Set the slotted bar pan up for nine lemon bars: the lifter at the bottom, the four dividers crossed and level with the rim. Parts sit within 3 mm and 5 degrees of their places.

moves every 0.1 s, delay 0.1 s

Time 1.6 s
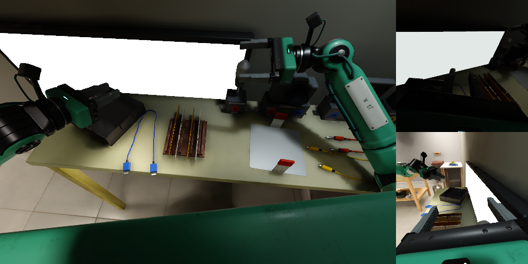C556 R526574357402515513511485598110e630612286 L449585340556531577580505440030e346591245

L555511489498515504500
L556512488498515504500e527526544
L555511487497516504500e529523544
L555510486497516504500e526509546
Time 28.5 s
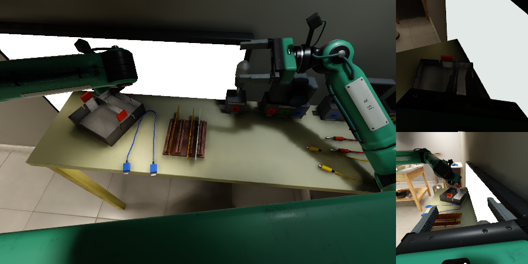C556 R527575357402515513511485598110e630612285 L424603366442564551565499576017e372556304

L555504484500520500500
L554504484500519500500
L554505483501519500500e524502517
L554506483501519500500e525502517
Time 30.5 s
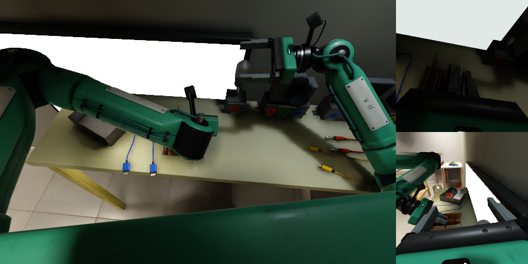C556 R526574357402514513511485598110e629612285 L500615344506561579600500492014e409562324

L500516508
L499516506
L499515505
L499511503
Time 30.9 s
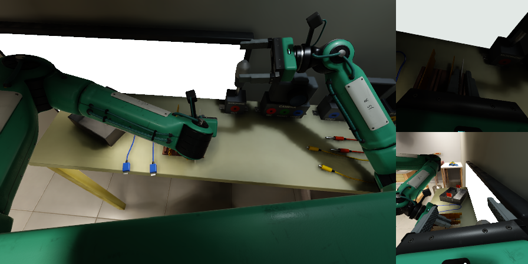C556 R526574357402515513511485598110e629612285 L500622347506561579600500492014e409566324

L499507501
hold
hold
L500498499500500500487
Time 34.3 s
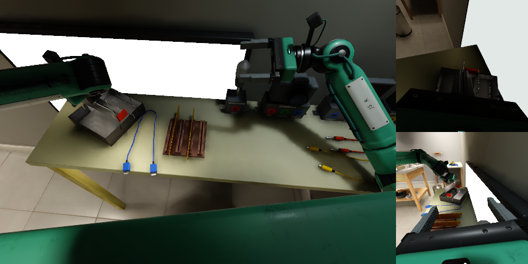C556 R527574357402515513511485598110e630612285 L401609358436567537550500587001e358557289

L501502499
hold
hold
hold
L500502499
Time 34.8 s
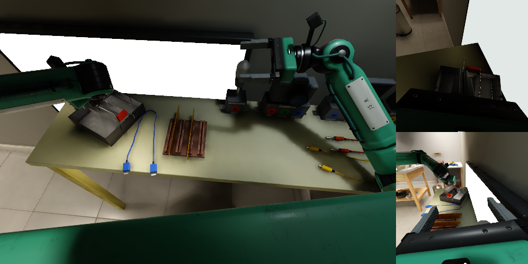C556 R527574357402515513511485598110e630612285 L401610358436567537550500587001e358557289

L500506499
L500510499
L500512499
L500513498
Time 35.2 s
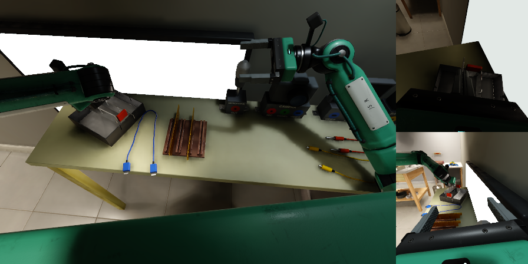C556 R527574357402515513511485598110e630612285 L401614358436567537550500587001e358559290

L500513499
L498512500
L497510500
L498509499501500501500
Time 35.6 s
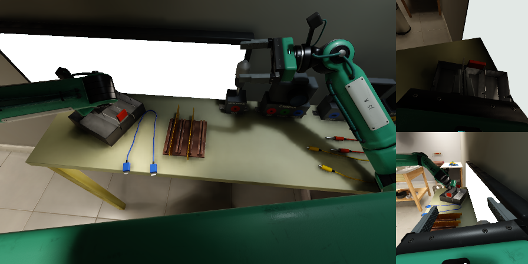C556 R527574357402515513511485598110e630612285 L400620358436567537550500587001e358562290

L500509498502500502500
L501509498502500504500
L501508498502500504500
L501504498
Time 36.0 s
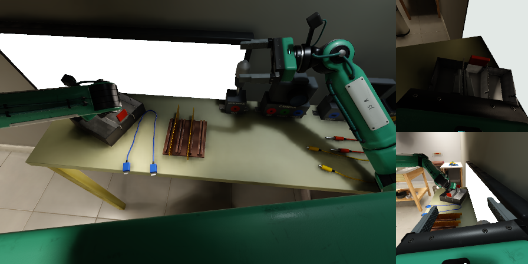C556 R527574357402515513511485598110e630612285 L401624358433563539550499586001e360564291

L501500498501500501500
hold
L500499499
L500499499500499500515
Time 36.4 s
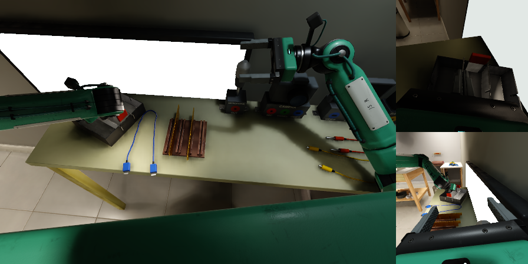C556 R527574357402515513511485598110e630612285 L401624358432562540550499586001e360565291

hold
L500499499500500500500
hold
L499497499
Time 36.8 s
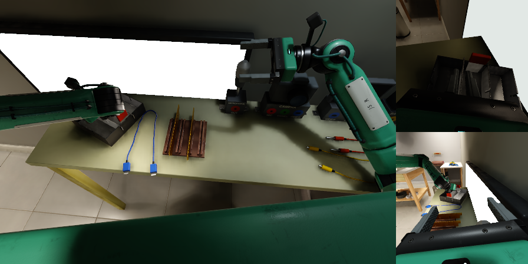C556 R527574357402515513511485598110e630612285 L401624358432562540550499587016e360565292

L499488499
L500476499
L501462499e497481499
L503455499500501500500e497477499
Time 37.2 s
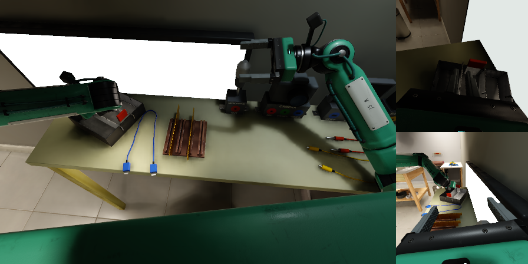C556 R527574357402515513511485598110e630612285 L401615357432562540550499587016e359560291

L516459496500507500500
L531473492499513500500
L541487489499517500500
L545498489500518500500
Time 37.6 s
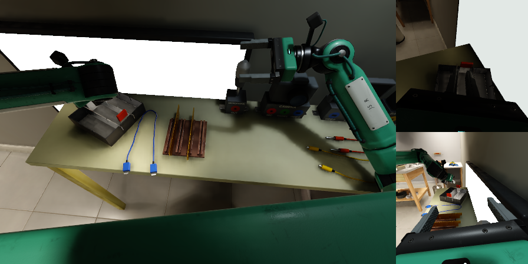C556 R527574357402515513511485598110e630612285 L412603355440562550563500577016e360554293

L547504488500519500500
L547505488499520499500
L547505487499520499500e515499515
L547505487500520500500
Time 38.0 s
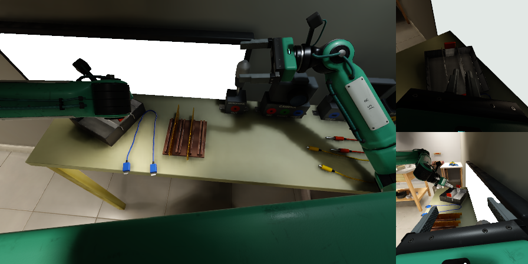C556 R527574357402515513511485598110e630612285 L432605350457563564583500556016e366555299

L547506487500519500500
L547508487499519499500
L547508487499520499500
L547509486499520499500
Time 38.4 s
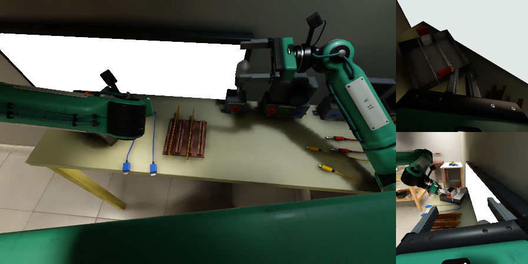C556 R527574357402515513511485598110e630612285 L452608345477563574595500530016e374557306

L547511485499520500500
L545512485500519500500
L540511487500517499500
L534511489499515499500
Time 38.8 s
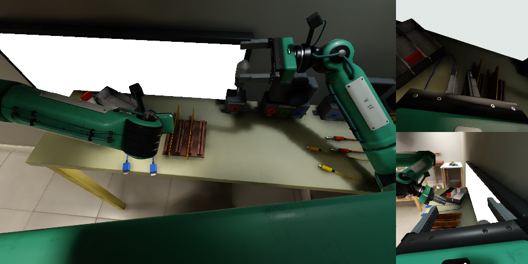C556 R527574357402515513511485598110e630612285 L471613339498564577600500503016e383560312

L524509491499511500500
L516505494500507500500
L508502496
L502500498500501499500
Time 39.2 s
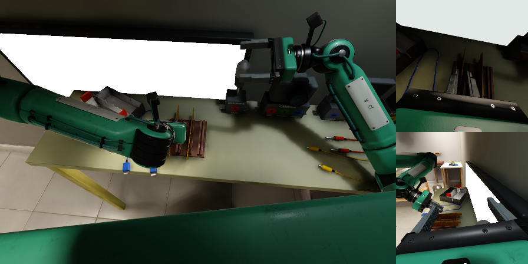C556 R527574357402515513511485598110e630612285 L479616337506564576600500492016e387562315

hold
hold
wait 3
L499500500
hold
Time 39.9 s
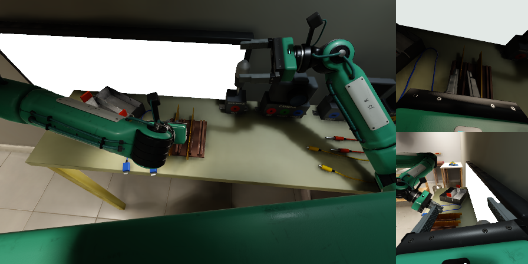C556 R527574357402515513511485598110e630612285 L479616337507564576600499491016e387562315

hold
hold
L499506503
L500513508
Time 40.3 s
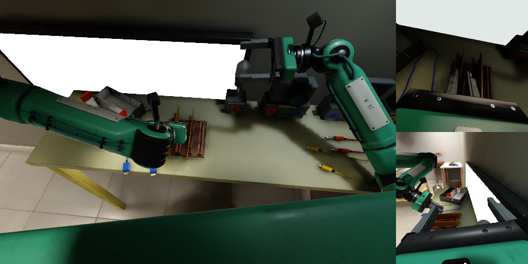C556 R527574357402514513511485598110e630612285 L479617338507564576600499492016e387563314

L500517509
L500517507e500505500
L500514504
L500512503
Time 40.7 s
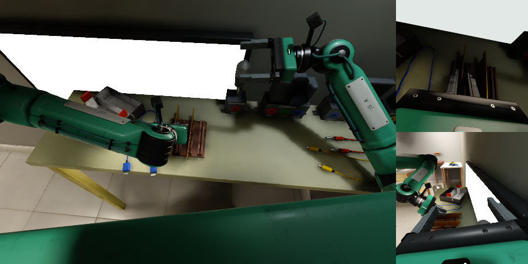C556 R527575357402515513511485598110e630612285 L480624341507564576600499492016e387566314

L499507501
hold
hold
L500499498500500500484
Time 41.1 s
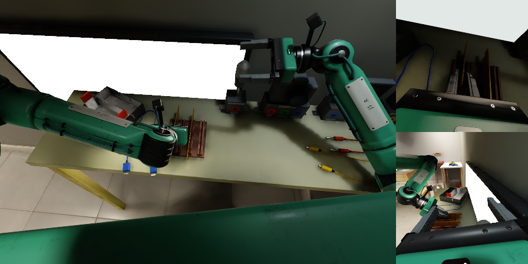C556 R527575357402515513511485598110e630612285 L480626342507564576600499492016e387567314

hold
hold
hold
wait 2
L499488499
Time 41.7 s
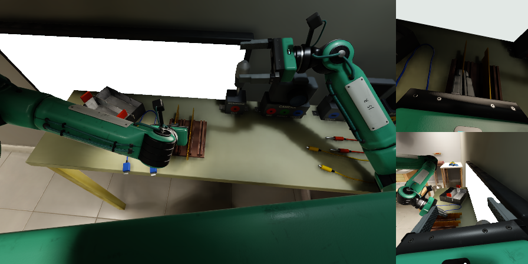C556 R527575357402515513511485598110e630612285 L480626342507565576600499492002e388567314

L499475500
L499461500
L497454500500501500500
L486455503500503500500
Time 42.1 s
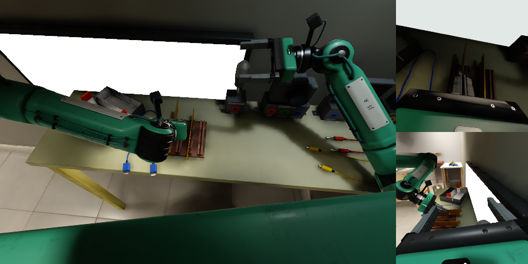C556 R527575357402514513511485598110e630612285 L479614342507565576600499491002e385558314

L473464507499505500500
L459478512499507500500
L451491515499509500500
L447498516499510500500
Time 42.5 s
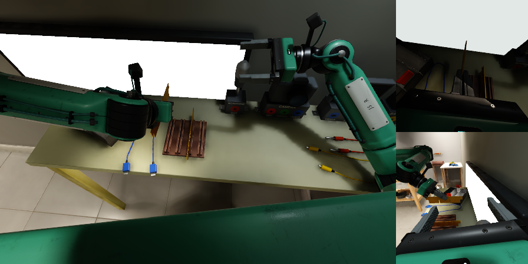C556 R526575357402514513511485598110e629612285 L467602346513566574599500483002e365549298

L447499516499510500500
L447499516499510501500
L448500515499509501500
L448500516499509500500
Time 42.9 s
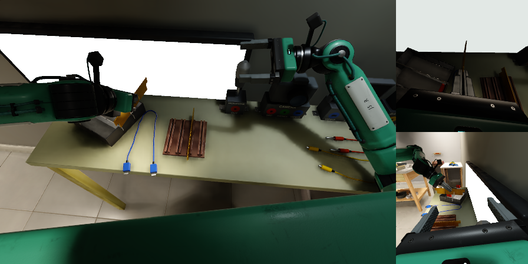C556 R527574357402515513511485598110e630612285 L445602353523567570595500469002e348547273

L448499516499510500500
L449499515499510501500e487492465
L451501515499509501500
L461509512499507501500
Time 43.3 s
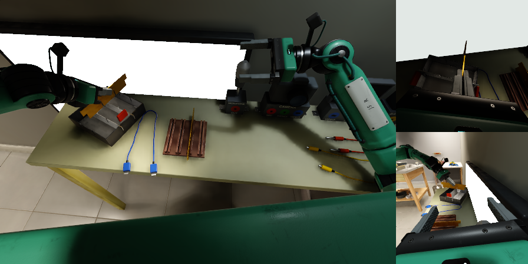C556 R527574357402515513511485598110e630612286 L422602360533568565590500456002e342545257

L473519507499505501500
L487521503
L496517500
L501509499
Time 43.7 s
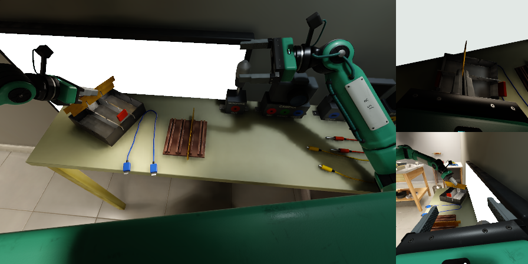C556 R527574357402515513511485598110e630612285 L413610363536569562587500450002e341547255

hold
L501499498500501500500
L501499498
hold
